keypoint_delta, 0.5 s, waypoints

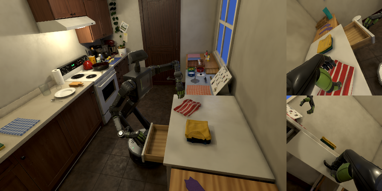R -104 1046 1040, 76 62 -19, 60 -79 -14, 0, tips 15 36 124, 21 50 125, 4 51 124, -12 52 122, -28 50 110. L 277 821 1373, 0 100 1, -4 -1 100, 51, tips 15 -14 125, 21 -80 125, 3 -81 126, -13 -81 122, -28 -83 110. Base. Camera 1795, -6 49 87, 99 11 0

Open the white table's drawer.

R448497514500499500500499500t504533484i499484492m501495497r500496498l502497498 L500500500500500496499499505t500500500i500500500m500500500r500501500l500500500
